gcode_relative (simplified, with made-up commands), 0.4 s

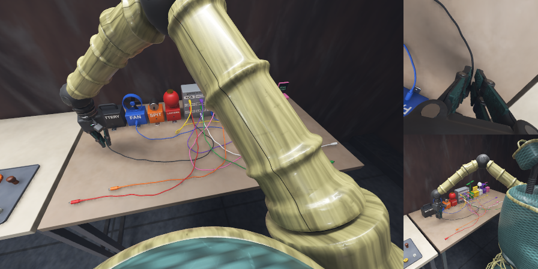R 701 291 74, 4 1 -100, -26 97 0, 11. Base. Head -13 44. Camera 130 -18 589, 70 -16 -70, -22 -98 0

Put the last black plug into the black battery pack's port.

G91 G1 X31.4 Y7.4 Z-11.8 A-0.1 B-0.1 C-13.5 S0.0
